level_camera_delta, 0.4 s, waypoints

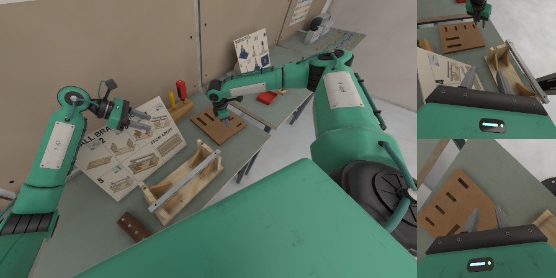R 101 548 540, 34 94 4, 9 0 -100, 38. L -236 396 389, 74 64 19, 25 -1 -97, 48. Base. Camera 677, 0 79 61, 100 0 0

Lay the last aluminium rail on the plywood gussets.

R500500500 L343469497499480501500 B500500500
